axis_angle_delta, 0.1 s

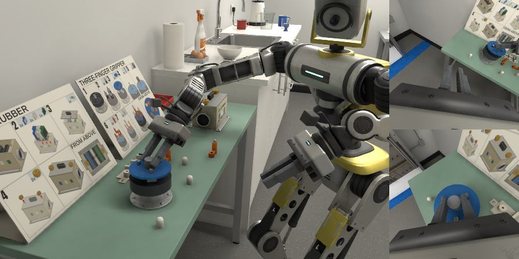R 615 -45 124, 69 25 -68, 34 -94 0, 31. L 472 285 205, 75 -32 -58, -39 -92 0, 13. Base. Camera 908 828 603, -40 -83 -39, -90 43 1

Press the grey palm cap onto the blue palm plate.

right position: 0.0 0.0 0.0; rotation: 0.07 -0.26 -0.96 0.3; gripper: 4.5
left position: 0.0 0.0 0.0
base: 0.0 0.0 0.0
